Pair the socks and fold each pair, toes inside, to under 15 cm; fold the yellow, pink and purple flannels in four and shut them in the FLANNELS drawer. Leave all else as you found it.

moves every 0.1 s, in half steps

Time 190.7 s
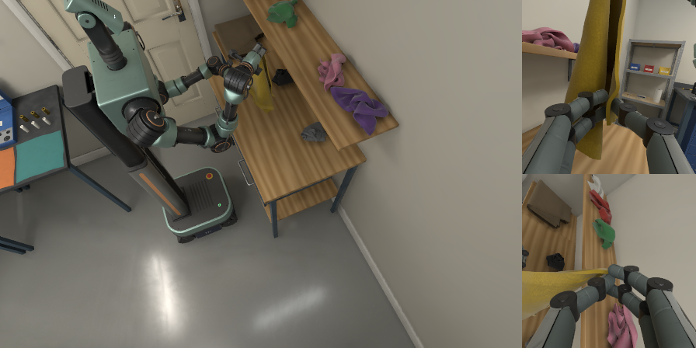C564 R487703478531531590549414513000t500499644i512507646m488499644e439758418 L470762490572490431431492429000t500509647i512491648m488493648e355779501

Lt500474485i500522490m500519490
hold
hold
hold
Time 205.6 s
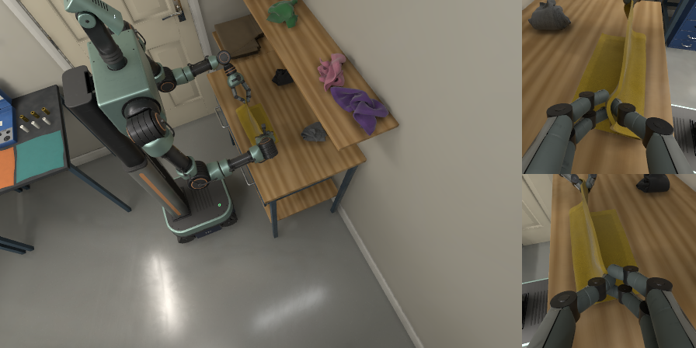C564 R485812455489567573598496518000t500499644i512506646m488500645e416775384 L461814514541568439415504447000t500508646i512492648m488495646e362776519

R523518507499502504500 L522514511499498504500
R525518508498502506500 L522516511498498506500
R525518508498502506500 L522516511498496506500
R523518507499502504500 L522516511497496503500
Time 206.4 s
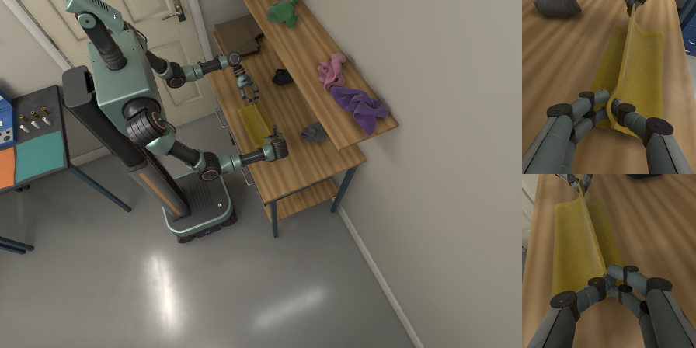C564 R495821459486568572599504516000t500499644i512506646m488500645e428771392 L471822518539568437417496444000t500508646i512492648m488495646e375772522

R521518506499504504500 L520516510498498506500
R521518506497504503500 L520516510498498506500
R521520506498502506500 L519518507498498506500
R519524505498502506500 L517520507498496506500
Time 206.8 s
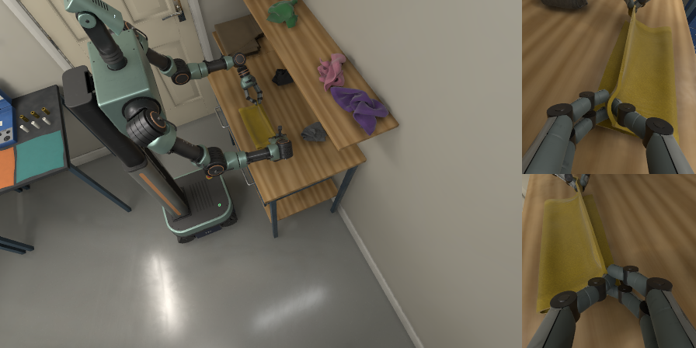C564 R500826460484568571599508514000t500499644i512506646m488500645e434768396 L475826520537568437418491443000t500508646i512492648m488495646e382769524

R519526507498504506500 L516522508498496506500
R517524507498504506500 L514520508498498506500
R509512504499502504500 L509510504
R502502501 L502502501
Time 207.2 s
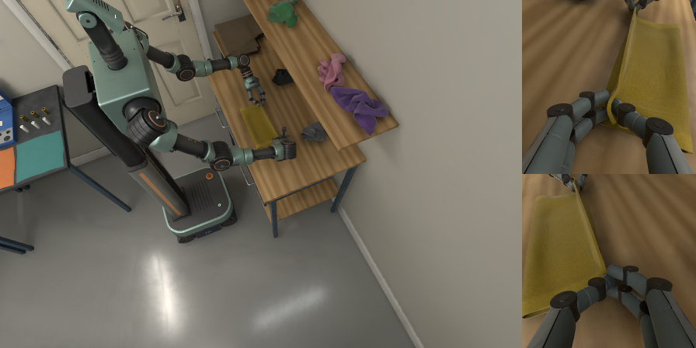C564 R504830461483568571599512512000t500499644i512506646m488500645e441763399 L478830521536568436419488442000t500508646i512492648m488495646e389765525

hold
hold
hold
hold
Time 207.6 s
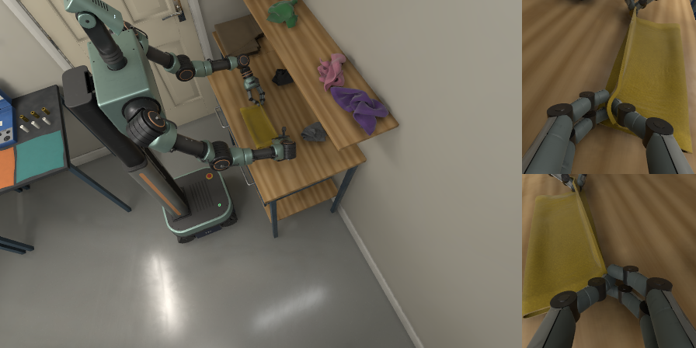C564 R503830461483569571599512512000t500499644i512506646m488500645e441763399 L478830521536568436419488442000t500508646i512492648m488495646e389765525

R493500495 L494500498
R488502493 L489502496
R485502490 L486502492
R486500492 L486500492
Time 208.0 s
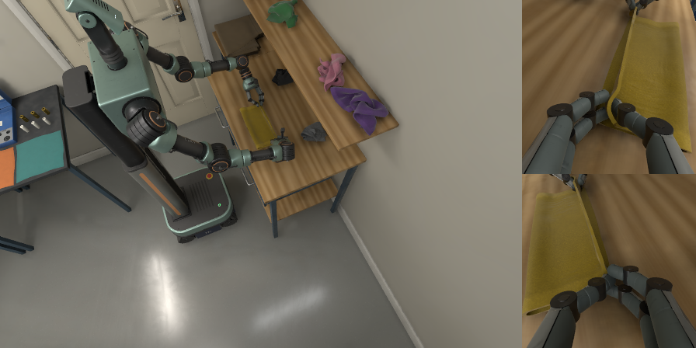C564 R501831460484569571599511512000t500499644i512506646m488500645e439764398 L476831520536568436419488442000t500508646i512492648m488495646e387766525

R490500494 L489500496
hold
hold
hold
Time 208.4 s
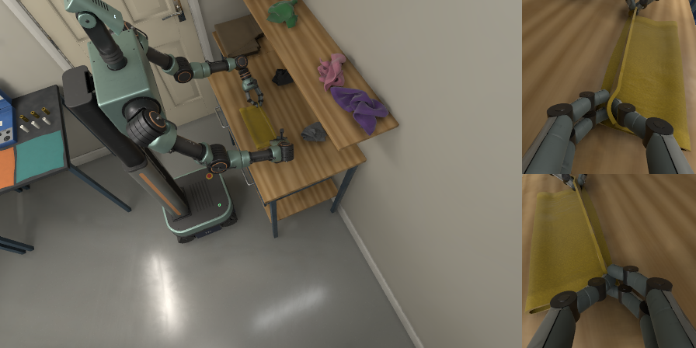C564 R501831460483569571599512512000t500499644i512506646m488500645e437765398 L476831520536568436419488442000t500508646i512492648m488495646e386767524

Ri500485493 L498498499i500520490
Rt500510493i500492496m500496497 Lt500484491i500512493m500509495
Rt500492499i500505499m500510501 Lt500501497i500498497m500495499
Rt500484500i500514500m500515501 Lt500513499i500488499m500486500
Rt500484502i500516502m500514502 Lt500515500i500487500m500484501
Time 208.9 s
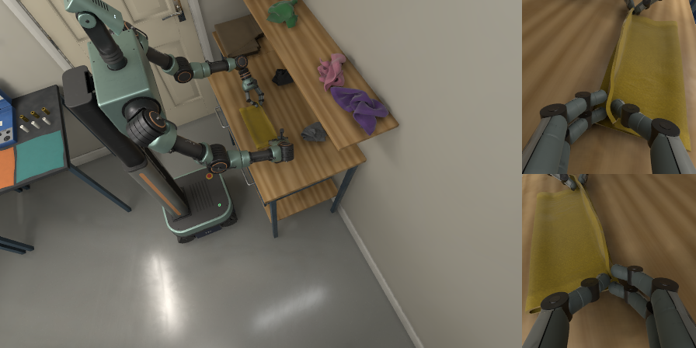C564 R501831460483569571599512512005t500489644i512514645m488509645e438765398 L476831520536568436419488442010t500514645i512486646m488488646e386767524

Rt500483502i500513502m500515502 Lt500513501m500485501
Rt500491501i500505501m500509501 Lt500505500i500495500m500488501
Ri500501500 Lt500501500
Lm500494501
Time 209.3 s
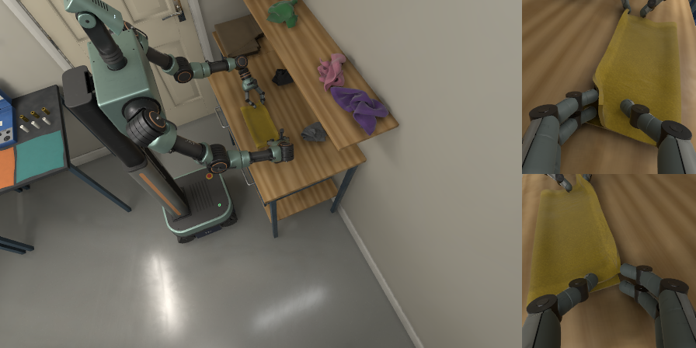C564 R501831460483569571599512512026t500478645i512521647m488521646e438765398 L476831520536568436419488442027t500522645i512479647m488476646e386767524

hold
hold
R501492492t500492500i500508500m500509500 L494494510t500509500i500491500m500487500
R505488483t500491500i500509500 L490490520m500486500
R507486477 L490486526m500487500
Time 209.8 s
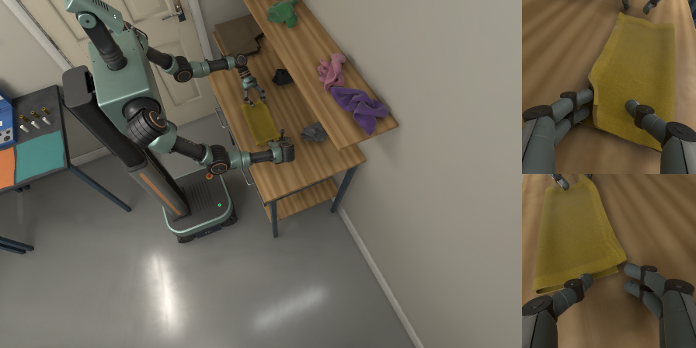C564 R502830458483569571599512512040t500471645i512528647m488528647e438765396 L474830523536568436419488442044t500530645i512472647m488466646e385767526

R507486477 L490484526
R507486477 L490484526m500503500
R506486479501498498500m500501500 L488484525m500507500
R503482482497492490500 L486478520506500496500
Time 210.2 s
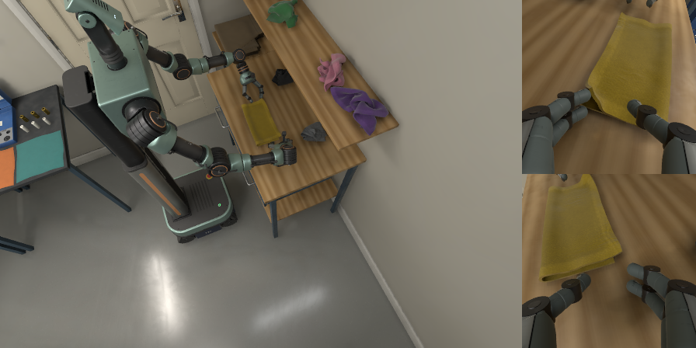C564 R504827453483569571599510513044t500469645i512530647m488530647e438765393 L473827528536568437419489442046t500531645i512470647m488467646e384766529

R498478482493486480500 L479474515512500492500m500504500
R492476482490484475500 L473472513515500489500
R489476483490484475500 L473470513515502489500
R491476484490482475500 L476470512516502487500m500501500
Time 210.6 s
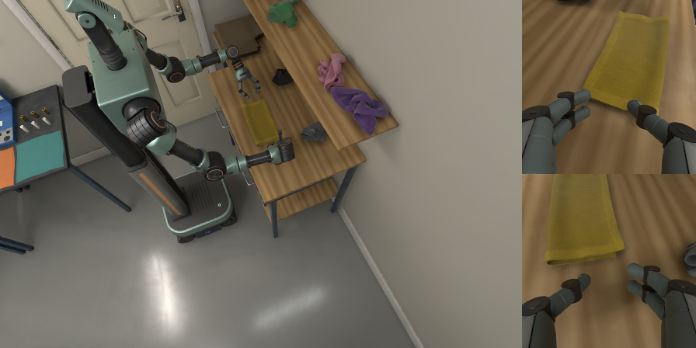C564 R502823449488576564597494524044t500469645i512530647m488530647e434768390 L468821531541572444418502442044t500531645i512470647m488469646e374770529

R494478483490482475500 L478472513514502486500
R496478483490482475500 L478474513513502488500
R494478483492482476500 L477472515515500489500
R493478484492482477500 L476472512515500489500
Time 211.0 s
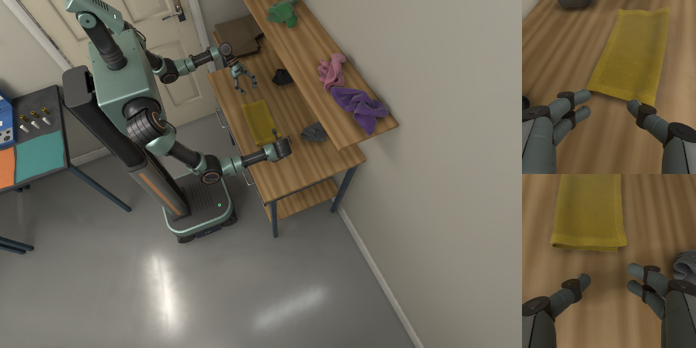C564 R502819446495581558590479537044t500469645i512530647m488530647e429770388 L464816535547574452419515444044t500531645i512470647m488470646e365772530

R494476483490484475500 L474472511513502488500
R494476483490484475500 L475472514513502488500
R492478482490482475500 L477472515515500489500
R492478482490482475500 L477472515515500489500
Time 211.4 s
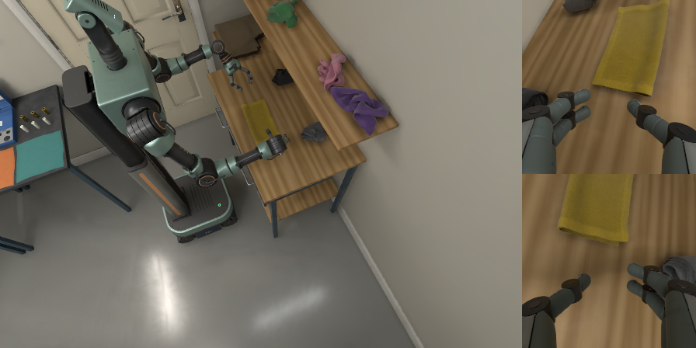C564 R501814442503586552580467550044t500469645i512530647m488530647e425772386 L459810538553575460420528446044t500531645i512470647m488470646e355773532

R493480484492484477500 L478474513513502488500
R495486490495490485500 L484482507509502493500
L493492502
hold
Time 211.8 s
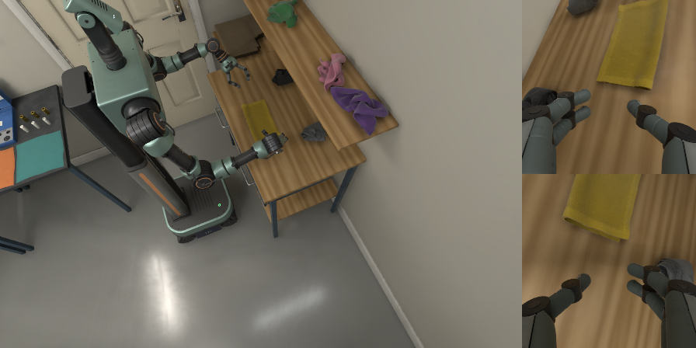C564 R501812440508587549573461556044t500469645i512530647m488530647e422773384 L457807539556574463421534449044t500531645i512470647m488470646e350772534

hold
hold
hold
hold
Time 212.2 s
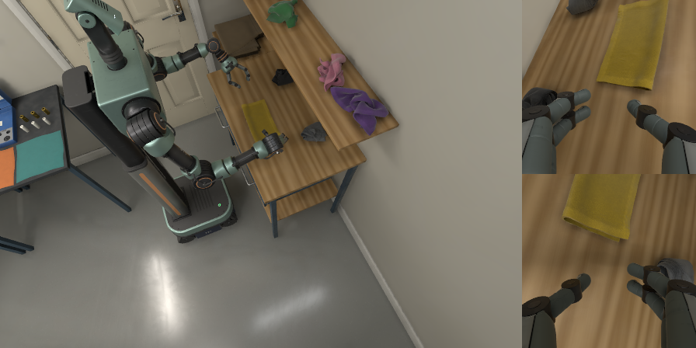C564 R501812440508587549574462556044t500469645i512530647m488530647e422773384 L457807539556574463421534449044t500531645i512470647m488470646e350772534

hold
hold
L499498497 B500501500
B500508500
B500521500
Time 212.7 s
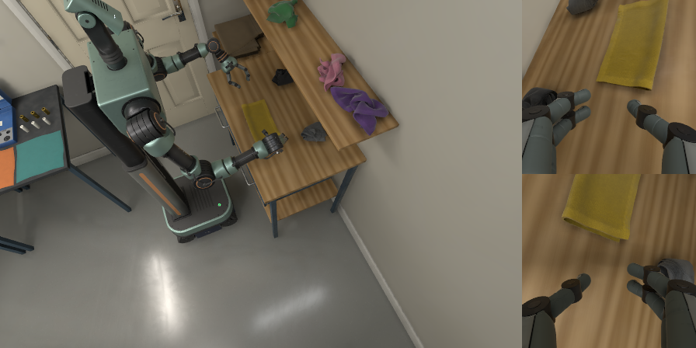C564 R501812441508587550574462556044t500469645i512530647m488530647e422773385 L457807539556575463421534449044t500531645i512470647m488470646e349772535

B499536500
B499548500
B499557500
B499561500
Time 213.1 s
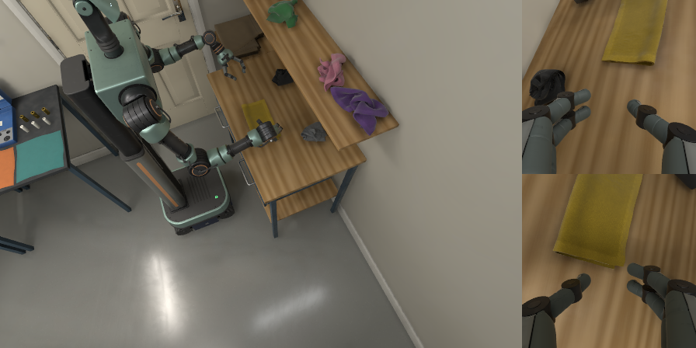C564 R493812458508587549574461556044t500469645i512530647m488530647e415773402 L449807557556574463421534449044t500531645i512470647m488470646e342772552

B499560500
B499553500
L500494494500500500500 B500545499
R500500494 B500531499
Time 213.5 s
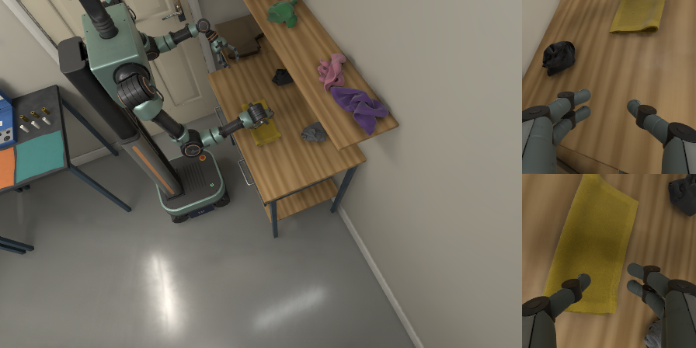C564 R484812480508587549574462556044t500469645i512530647m488530647e406773423 L440807579556574463421533449044t500531645i512470647m488470646e334772573

B500516500
hold
hold
hold
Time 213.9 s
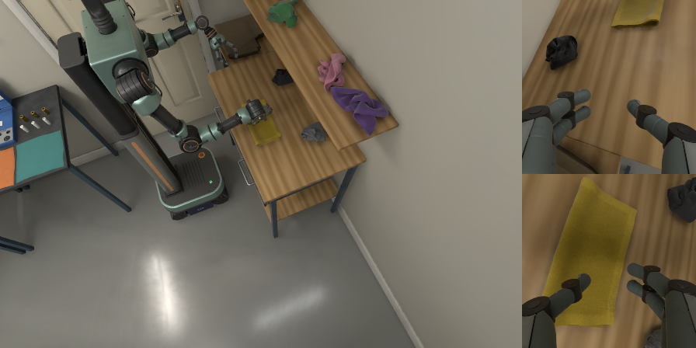C564 R483812483508587549574462556044t500469645i512530647m488530647e405773427 L439807582556574463421533449044t500531645i512470647m488470646e332772577

hold
hold
hold
hold
